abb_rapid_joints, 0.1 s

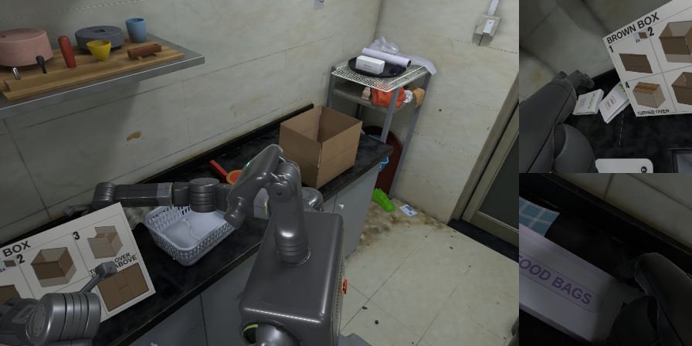R joints 86 12 -67 37 50 -64 61, 763 -159 39, 0 29 -96, 86 -49 -14, 85, tips 15 -2 124, 21 96 127, 4 100 125, -12 100 122, -28 102 104. L joints 99 65 -52 126 72 -92 49, 469 261 303, 21 0 -98, -97 9 -21, 96, tips 16 36 106, 21 -129 107, 4 -131 108, -12 -131 105, -31 -125 83. Torso joints 182. Base. Camera -2 472 934, 21 -77 -60, -96 -28 2
T_ROB_R: MoveAbsJ [86.3,12.1,-67.3,36.8,50.1,-63.7,60.8], vmax, fine, tool0;
T_ROB_R: g_MoveTo 84.8;
T_ROB_R: Set_thumb [15.5,-1.9,124.4];
T_ROB_R: Set_index [20.5,96.2,127.0];
T_ROB_R: Set_middle [4.0,99.8,125.3];
T_ROB_R: Set_ring [-12.2,99.9,121.7];
T_ROB_R: Set_little [-28.0,101.6,103.7];
T_ROB_L: MoveAbsJ [98.6,65.3,-51.6,126.1,71.5,-91.7,49.3], vmax, fine, tool0;
T_ROB_L: g_MoveTo 96.0;
T_ROB_L: Set_thumb [15.6,36.4,105.9];
T_ROB_L: Set_index [21.1,-129.5,107.0];
T_ROB_L: Set_middle [4.0,-130.5,108.2];
T_ROB_L: Set_ring [-12.4,-131.0,104.7];
T_ROB_L: Set_little [-30.9,-125.2,83.0];
Set_torso [182.1];
Set_base [0.0,0.0,0.0];

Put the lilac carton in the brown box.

T_ROB_R: g_MoveTo 82.0;
T_ROB_R: Set_thumb [14.5,-1.9,124.4];
T_ROB_R: Set_index [20.5,102.2,125.0];
T_ROB_R: Set_middle [4.0,94.8,125.3];
T_ROB_R: Set_ring [-12.2,94.9,121.7];
T_ROB_R: Set_little [-28.0,101.3,103.8];
T_ROB_L: Set_thumb [15.5,36.3,105.8];
T_ROB_L: Set_index [21.0,-130.2,107.1];
T_ROB_L: Set_middle [4.0,-129.9,108.0];
T_ROB_L: Set_ring [-12.4,-130.9,104.8];
T_ROB_L: Set_little [-30.5,-124.7,83.5];
Set_base [0.0,0.1,0.0];
